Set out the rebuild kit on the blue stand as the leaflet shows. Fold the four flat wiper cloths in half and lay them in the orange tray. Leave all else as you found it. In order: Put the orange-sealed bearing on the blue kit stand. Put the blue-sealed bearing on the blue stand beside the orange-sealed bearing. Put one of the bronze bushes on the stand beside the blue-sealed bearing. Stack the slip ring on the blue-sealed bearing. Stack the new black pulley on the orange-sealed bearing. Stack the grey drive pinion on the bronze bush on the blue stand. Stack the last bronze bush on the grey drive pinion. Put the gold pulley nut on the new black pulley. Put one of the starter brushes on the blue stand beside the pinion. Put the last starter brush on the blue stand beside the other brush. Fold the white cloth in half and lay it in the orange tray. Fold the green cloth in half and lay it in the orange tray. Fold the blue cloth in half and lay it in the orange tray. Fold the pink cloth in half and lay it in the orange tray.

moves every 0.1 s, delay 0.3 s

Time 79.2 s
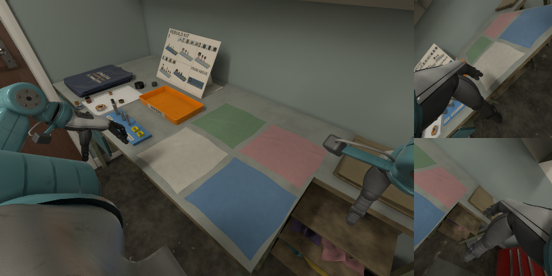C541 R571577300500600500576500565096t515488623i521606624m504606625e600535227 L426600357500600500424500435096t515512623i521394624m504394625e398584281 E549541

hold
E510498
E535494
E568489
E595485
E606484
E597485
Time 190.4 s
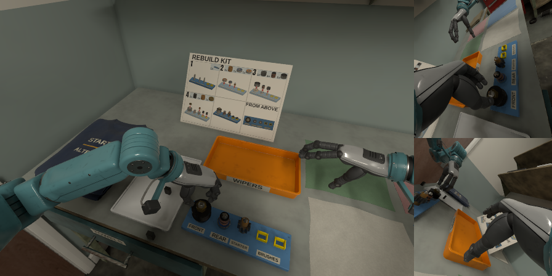C541 R574601335452582531431443544096t515488623i521606624m504606625e614534255 L497611319500600502405501469034t515478625i521429626m504429625e406585299 E520541

L486501511500485500500
L487502511500485500500
L487502511500485500500
L486502512500485500500
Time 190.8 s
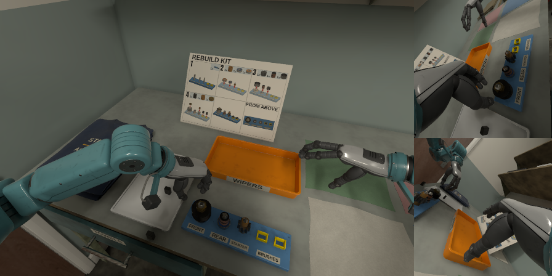C541 R574601335452582531431443544096t515488623i521606624m504606625e614534255 L491609324500600501414501449034t515478625i521429626m504429625e403584298 E520541

L486501512500485500500
L486502511500485500500
L487502511500485500500
L487502511500485500500
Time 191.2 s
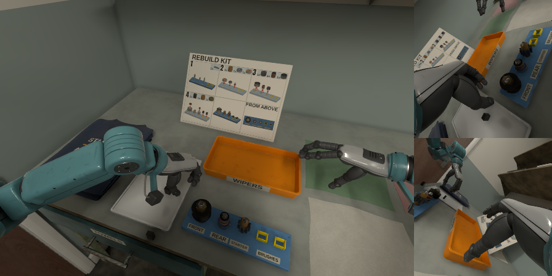C541 R574601335452582531431443544096t515488623i521606624m504606625e614534255 L485609329500600501427501431034t515478625i521429626m504429625e400583295 E520541

L488502511499485501500
L489502509500485500500
L491503507500486500500
L489510508500490500500
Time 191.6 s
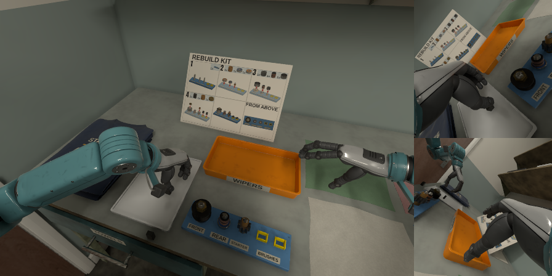C541 R574601335452582531431443544096t515488623i521606624m504606625e614534255 L480610334500600501444501417034t515478625i521429626m504429625e399584294 E520541

L487516509500495500500
L487518508e488495492
L491518504
L495514502
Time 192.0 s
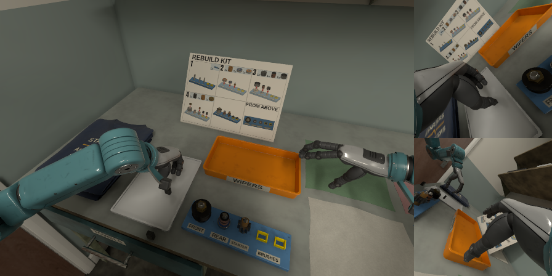C541 R574601335452582531431443544096t515488623i521606624m504606625e614534255 L475612337500600500461500408034t515478625i521429626m504429625e399585292 E520541

L497508501
hold
L500501500
hold
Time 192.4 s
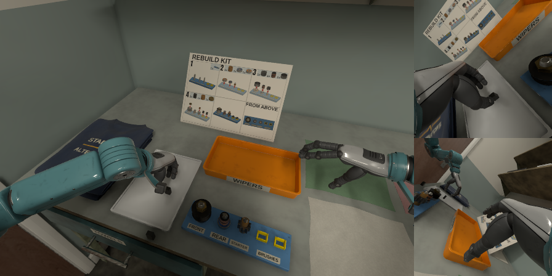C541 R574601335452582531431443544096t515488623i521606624m504606625e614534255 L471619340500600500462500407034t515478625i521429626m504429625e395584289 E520541

hold
L500501500t501495500i500503500m500503500
L500502500t501493500i500505500m500505500
L500504500i500505500m500505500
L500506500500499501500t500498500i500502500m500501500
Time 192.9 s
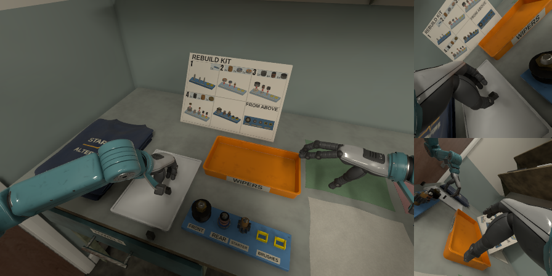C541 R574601335452582531431443544096t515488623i521606624m504606625e614534255 L471620340500600500462500407034t515478625i521429626m504429625e395584289 E520541

L500508500t500494498i500504499m500502499
L500510500t500499500i500502500m500501500
L500510499t500495499i500504499m500503499
L500509499t501492498i500506498m500504499
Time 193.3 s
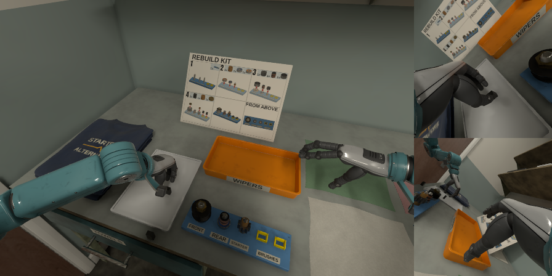C541 R574601335452582531431443544096t515488623i521606624m504606625e615534255 L471622340499600500463500407023t515472625i521434625m504433625e395585289 E520541

L499507500t500502500i500500501m500501500
L500506500i500498501
L500504500t499506502i500497501
L500502500
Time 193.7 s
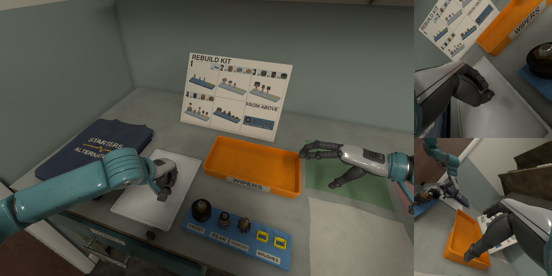C541 R574601335452582531431443544096t515488623i521606624m504606625e614534255 L471626340499600500463500407011t516465623i521439624m504437624e395586287 E520541

hold
hold
hold
Lt500493499i500505500m500504500
hold
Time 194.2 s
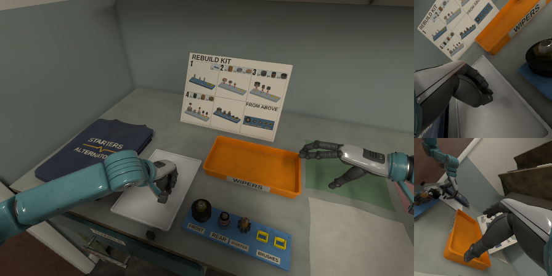C541 R574601335452582531431443544096t515488623i521606624m504606625e614534255 L471628340499600500463500407020t515471625i521436625m504436625e395586287 E520541

Lt500494500i500505500m500504500
Lt500496500i500505500m500505500
Lt500502500i500501500
Lt500498499i500502499m501500500
Lt501493498i500504498m500500499
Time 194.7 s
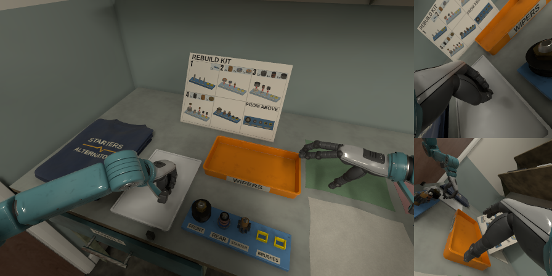C541 R574601335452582531431443544096t515488623i521606624m504606625e614534255 L471628340499600500463500407010t515465624i521440626m504440625e395586287 E520541

Lt501490497i499505498
Lm500501499
Lm500502499
Lt501493498
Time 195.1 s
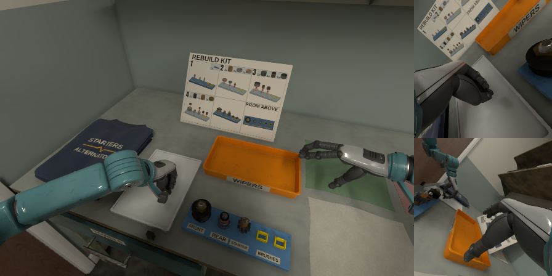C541 R574601335452582531431443544096t515488623i521606624m504606625e614534255 L471628340499600500463500407009t515465624i521442625m504441625e395586287 E520541

hold
hold
L500497500
L500492500
L501484501
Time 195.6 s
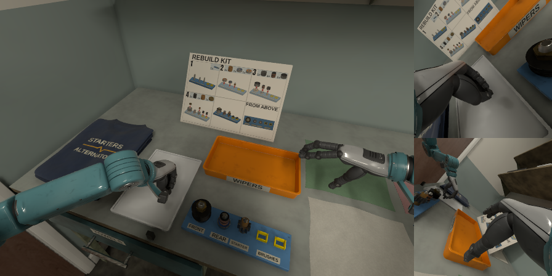C541 R574601335452582531431443544096t515488623i521606624m504606625e614534255 L471628340499600500463500407008t515464624i521442625m504440625e395586287 E520541

L503477501
L509471500
L518468498
L528472495500500499500
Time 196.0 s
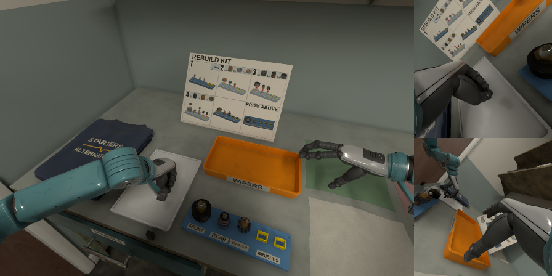C541 R574601335452582531431443544096t515488623i521606624m504606625e615534255 L471624340499600500463500407008t515464624i521442625m504440625e395586288 E520541

L534478492
L537483489
L538486486
L538491483
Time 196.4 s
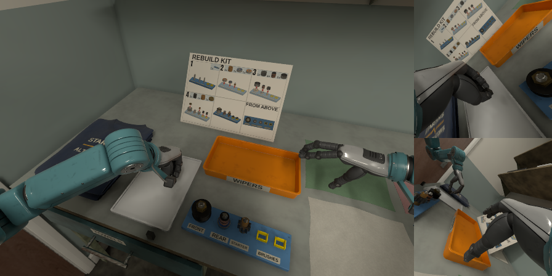C541 R574601335452582531431443545096t515488623i521606624m504606625e614534255 L478612339500600500463500407008t515464624i521442625m504440625e402587294 E520541

L537495481e539507511
L536497479
L535499478
L536500477
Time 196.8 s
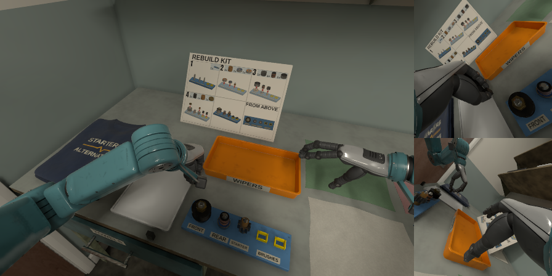C541 R574601335452582531431443545096t515488623i521606624m504606625e614534255 L494606333500600500463500407008t515464624i521442625m504440625e420591301 E520541

L536500477
L535499477
L535500477e537498501
L536500477e532486511
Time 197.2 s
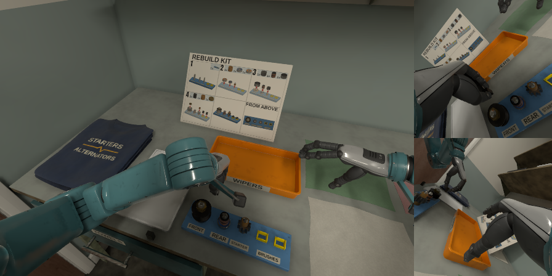C541 R574601335452582531431443545096t515488623i521606624m504606625e614534255 L509605323500600500463500407008t515464624i521442625m504440625e437594303 E520541

L535501477t500494499m500503499e530477516
L533505478e528478512
L530512480e525484507
L520521486e513492503
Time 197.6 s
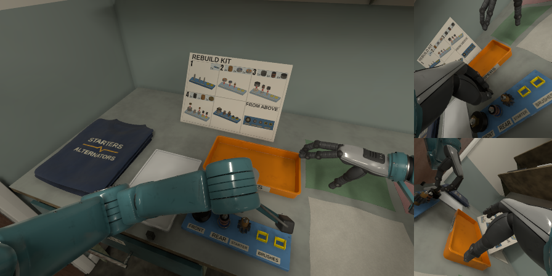C541 R574601335452582531431443545096t515488623i521606624m504606625e614534255 L524605313500600500463500407008t515464624i521442625m504440625e452592304 E520541

L509527493e501502498
L502525497e495507496
L500520498e494507496
L500514499
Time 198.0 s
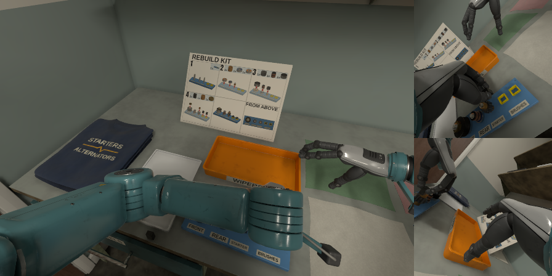C541 R574601335452582531431443544096t515488623i521606624m504606625e614534255 L536610305500600500463500407008t515465625i521442625m504441625e462585308 E520541

L500508500
L499504500
hold
Lt500493497m500502499
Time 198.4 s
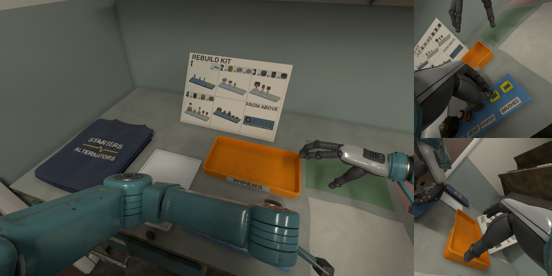C541 R574601335452582531431443545096t515488623i521606624m504606625e614534255 L537619304500600500463500407008t515465625i521442625m504441625e461588306 E520541

hold
hold
L500501500
L500501500500499500500
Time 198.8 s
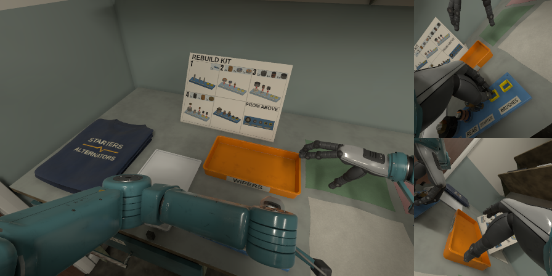C541 R574601335452582531431443544096t515488623i521606624m504606625e614534255 L536620304500600500463500407008t515465624i521442625m504441625e460588306 E520541

L500502499
L500502499499499499500
L500504500
L499506500
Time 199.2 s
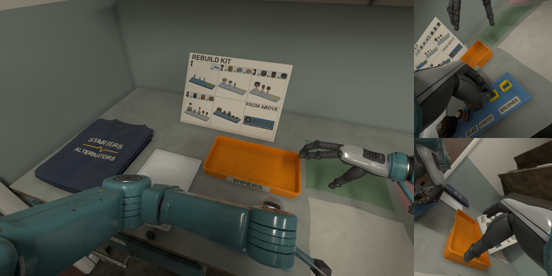C541 R574601335452582531431443544096t515488623i521606624m504606625e614534255 L536621304500600500463500407008t515464624i521442625m504441625e460589306 E520541

L500506500
L500506500
L500505500
L500504500
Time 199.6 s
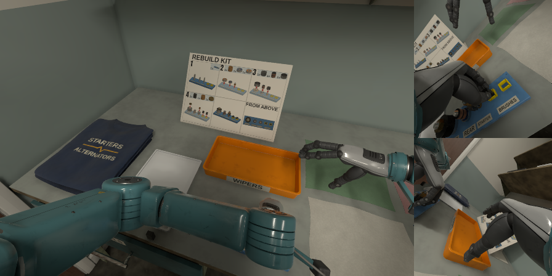C541 R574601335452582531431443544096t515488623i521606624m504606625e614534255 L536622304501600499464499407008t515464624i521442625m504441625e459590305 E520541

L500502500
hold
hold
Lt500495499i500503499
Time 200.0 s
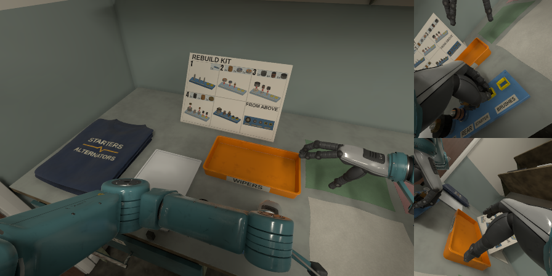C541 R574601335452582531431443544096t515488623i521606624m504606625e614534255 L536624304501600499465500406008t515464624i521442625m504441625e459590305 E520541

Lt500498500i500501500m500501500
Lt500501500i500499500m500499500
Lt500501500i500499500m500498500
Lt500502500i500498500m500498500
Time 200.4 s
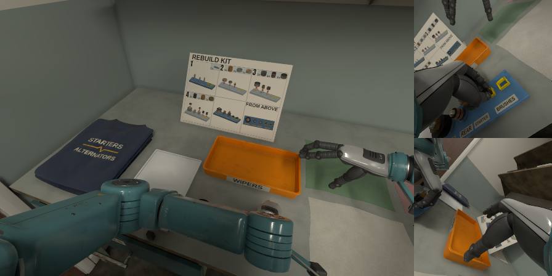C541 R574601335452582531431443544096t515488623i521606624m504606625e614534255 L536625304501600499465500406008t514465624i521442625m504441625e459590305 E520541

Lt500502500i500497500m500497500
Lt500503500i500496500m500497500
Lt500503500i500496500m500497500
Lt501503500
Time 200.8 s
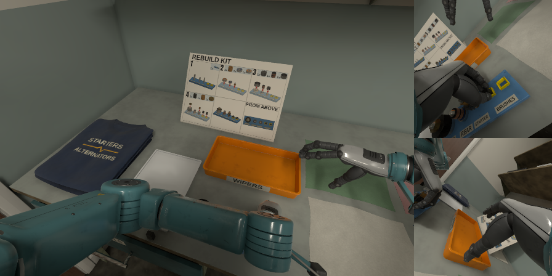C541 R574601335452582531431443544096t515488623i521606624m504606625e614534255 L536625304501600499465500406012t514467624i521440625m504439625e459590305 E520541

hold
L500501500t501502500
hold
hold
hold
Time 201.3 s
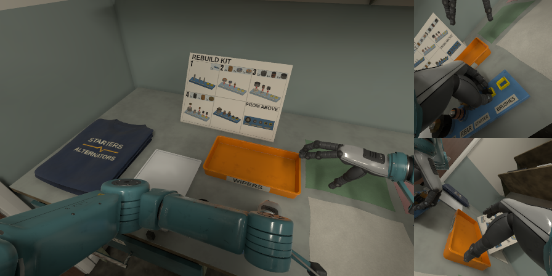C541 R574601335452582531431443544096t515488623i521606624m504606625e614534255 L536625304501600499465500406020t515470624i521435625m504435625e459590305 E520541

L500496500
L500491500
L500482500
L499475500
L497466502500499500500e506485510
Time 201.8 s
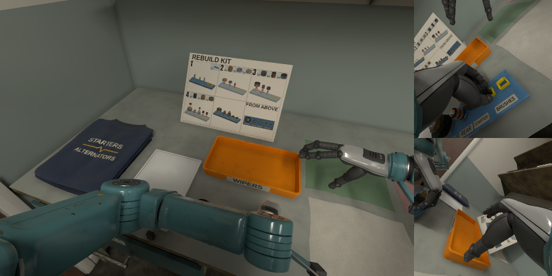C541 R574601335452582531431443544096t515488623i521606624m504606625e614534255 L536624304501600499465500406021t515472624i521435625m504435625e459590305 E520541

L491462505e502474520
L478473510e484470526
L465489516e465480521
L458498519500499500500e455491512
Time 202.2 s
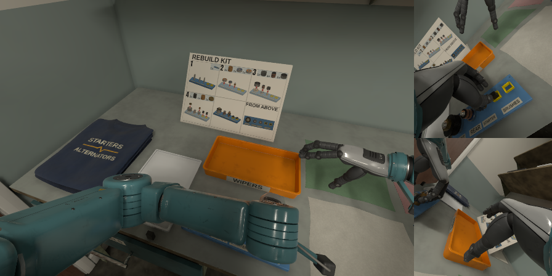C541 R574601335452582531431443545096t515488623i521606624m504606625e614534255 L536614304501600499465500406021t515472624i521435625m504435625e461587307 E520541

L457500519500498501500e452495506
L457501519e451495502
L458501519e450493499
L458501519500499500500e449492496
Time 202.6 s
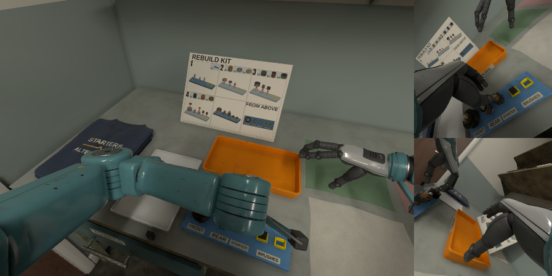C541 R574601335452582531431443544096t515488623i521606624m504606625e615534255 L523607310502600500466500406021t515472624i521435625m504435625e449578315 E520541

L458501519e449489492
L457501519500499501500e449486489
L457502519500498501500e450484486
L457506516e452488480
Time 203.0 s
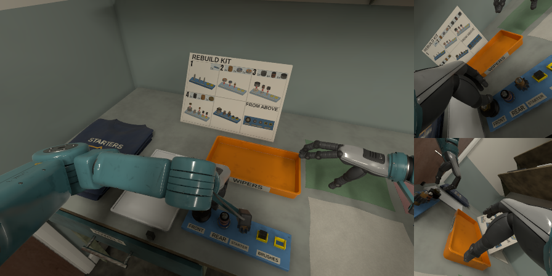C541 R574601335452582531431443544096t515488623i521606624m504606625e615534255 L505607318501600500467500405021t515472624i521435625m504435625e427575315 E520541

L459511511e454490475
L465518504e462491476
L473522498
L480521495
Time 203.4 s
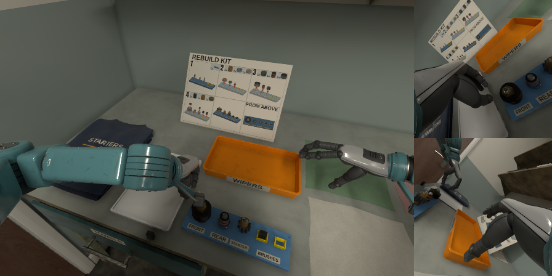C541 R574601335452582531431443544096t515488623i521606624m504606625e614534255 L487608326500600500469500405021t515472624i521435625m504435625e406570309 E520541

L485517495
L490512496
L494507498
L497503500
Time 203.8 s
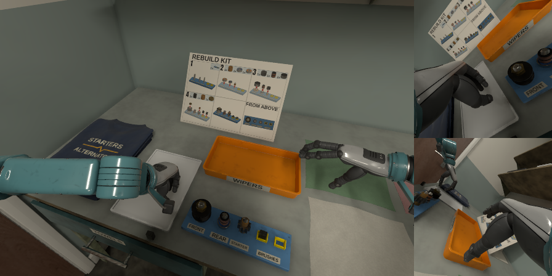C541 R574601335452582531431443544096t515488623i521606624m504606625e615534255 L475616327500600500469500405021t515472624i521435625m504435625e393567300 E520541

L499501500
hold
hold
R500500501
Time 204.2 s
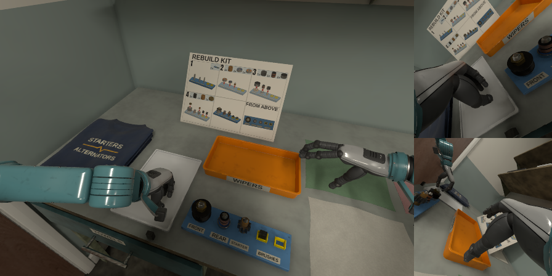C541 R574601335452582531431443544096t515488623i521606624m504606625e615534255 L471620325500600500469500405021t515472624i521435625m504435625e390566298 E520541

R501500503 B498500500
R502500505 B495500500
R503500506 B492500500
R503500508 B490500500
R504500511 B488500500
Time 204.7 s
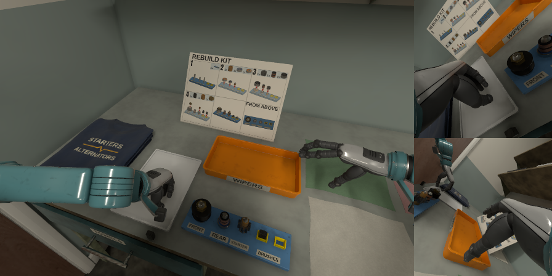C541 R575601335452582531431443545096t515488623i521606624m504606625e614534255 L471620325500600500469500405021t515472624i521435625m504435625e390566298 E520541

R504500513 B487500500
R505500514 B486500500
R505500514 B486500500
R506500515 B485500500
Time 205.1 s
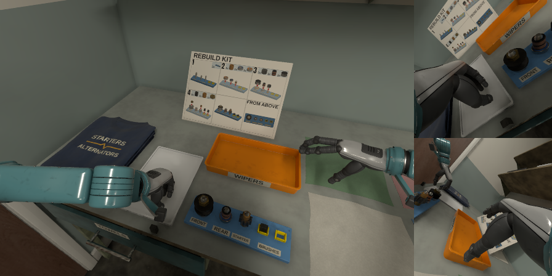C541 R576601339452582531431443544096t515488623i521606624m504606625e612536258 L471620325500600500469500405021t515472624i521435625m504435625e390566298 E520541

R506500515 B485500500
R505500514 B486500500
R504500513 B487500500
R504501512 B489500500
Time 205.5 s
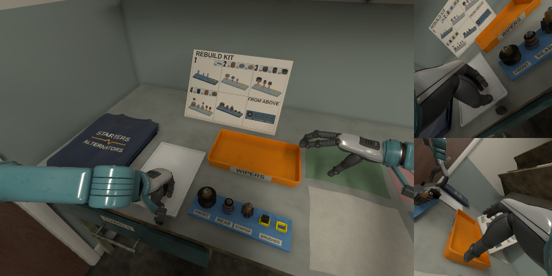C541 R578601345452582531431443544096t515488623i521606624m504606625e608540262 L471620325500600500469500405021t515472624i521435625m504435625e390566298 E520541

R503500509 B491500499
R503500507 B493500499
R502500505 B495500500
R501501503 B497500501
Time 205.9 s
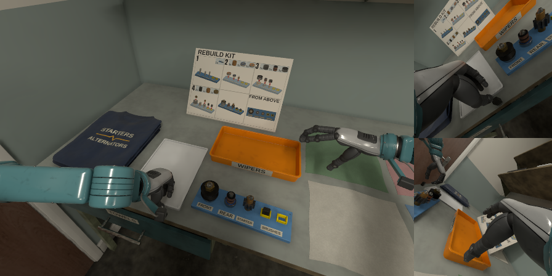C541 R580601351452582531431443544096t515488623i521606624m504606625e603546268 L471620326500600500469500405021t515472624i521435625m504435625e390566298 E520541

hold
hold
hold
hold
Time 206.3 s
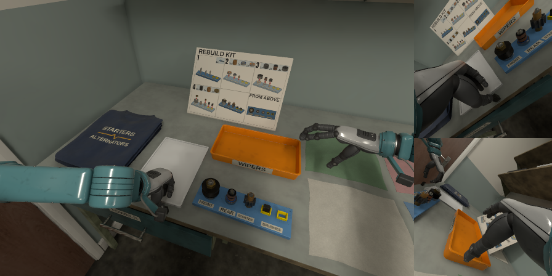C541 R581601352452582531431443544096t515488623i521606624m504606625e599550269 L471620325500600500469500405021t515472624i521435625m504435625e390566298 E520541

hold
L500501500
L500502499
L500504498
L499505498
L499507498
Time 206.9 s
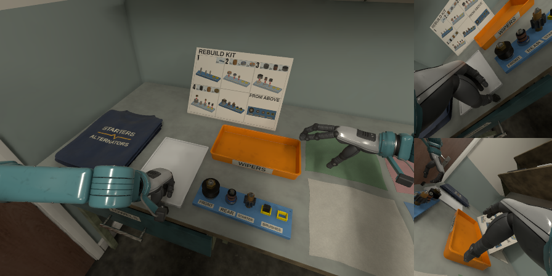C541 R581601352452582531431443544096t515488623i521606624m504606625e599550269 L471620325500600500469500405021t515472624i521435625m504435625e390566298 E520541

L498509497
L499510497
L499510499
L500509499
